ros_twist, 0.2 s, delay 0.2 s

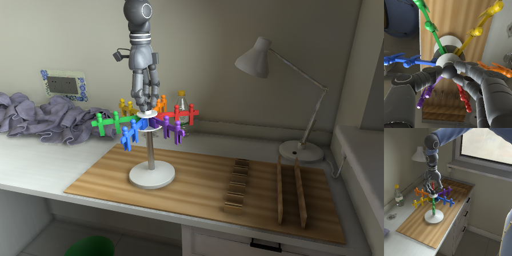R 683 -267 282, 0 0 -100, 100 4 0, 21, tips 0 -22 176, 15 22 178, -15 21 178. Base. Camera -56 -614 558, 88 24 -41, 25 -97 -1

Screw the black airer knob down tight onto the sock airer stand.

twist: {linear: {x: 0.000, y: 0.000, z: 0.000}, angular: {x: 0.00, y: 0.00, z: 0.00}}
gripper: {position: 0.022}
thumb: {thumb_x: 0.000, thumb_y: -0.064, thumb_z: 0.020}
index: {index_x: 0.000, index_y: 0.047, index_z: 0.013}
middle: {middle_x: 0.000, middle_y: 0.054, middle_z: 0.014}
cmd_vel: {linear: {x: 0.000, y: 0.000}, angular: {z: 0.00}}
